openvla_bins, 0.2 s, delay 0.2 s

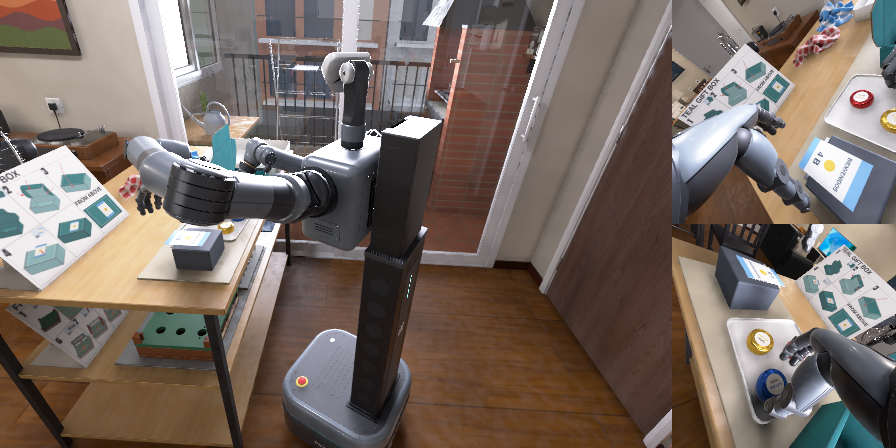R -362 -64 1262, -3 86 51, -84 25 -48, 64, tips 17 8 124, 27 87 125, 6 90 125, -17 91 121. L -474 -32 970, -3 85 52, 87 28 -41, 96, tips 17 13 122, 29 -106 123, 6 -107 125, -18 -107 121. Base. Camera 679, 4 -85 -52

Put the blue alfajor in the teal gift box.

127 136 134 128 128 128 153 128 129 128 128 126 128 128 127 128 128 128 128 128 128 128 128 128 128 255 128 128 128 128 128 128 128 128 128 128 128 128 128 128 128
